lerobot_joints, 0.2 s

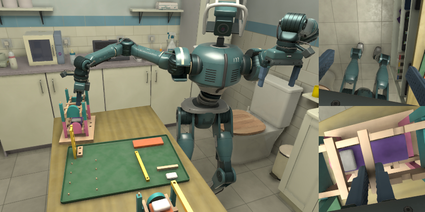R joints 71 125 -82 86 -87 75 -132, 123 -739 168, 2 -20 -98, -100 -9 0, 14. L joints 135 12 -112 67 -46 98 -131, 476 62 406, 0 0 -100, 0 -100 0, 110. Torso joints 411. Base. Camera 1202 -458 691, -88 11 -45, 11 99 4
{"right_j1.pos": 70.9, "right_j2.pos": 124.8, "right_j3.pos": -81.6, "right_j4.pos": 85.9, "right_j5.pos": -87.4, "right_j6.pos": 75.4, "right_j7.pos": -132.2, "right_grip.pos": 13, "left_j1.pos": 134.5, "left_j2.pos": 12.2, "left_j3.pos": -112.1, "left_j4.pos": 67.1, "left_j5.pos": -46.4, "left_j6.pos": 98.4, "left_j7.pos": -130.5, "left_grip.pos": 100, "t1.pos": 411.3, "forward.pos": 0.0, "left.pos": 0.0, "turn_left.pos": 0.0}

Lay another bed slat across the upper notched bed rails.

{"right_j1.pos": 70.8, "right_j2.pos": 124.7, "right_j3.pos": -81.7, "right_j4.pos": 85.9, "right_j5.pos": -87.5, "right_j6.pos": 75.5, "right_j7.pos": -132.0, "right_grip.pos": 25, "left_j1.pos": 134.6, "left_j2.pos": 12.2, "left_j3.pos": -112.1, "left_j4.pos": 67.1, "left_j5.pos": -46.4, "left_j6.pos": 98.4, "left_j7.pos": -130.5, "left_grip.pos": 100, "t1.pos": 411.2, "forward.pos": 0.1, "left.pos": 0.0, "turn_left.pos": 0.0}
